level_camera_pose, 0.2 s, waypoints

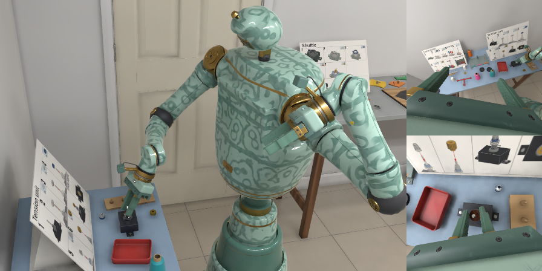R -210 1007 1211, -40 87 -30, -55 3 84, 24. L 175 535 891, -80 58 -17, 7 36 93, 110. Base. Camera 1075, 2 50 86, 100 -5 0
R448752553460587470445503584024 L544634473420558483507536593110 B500500500

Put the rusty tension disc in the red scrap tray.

R447750553465586462446515583021 B500501500
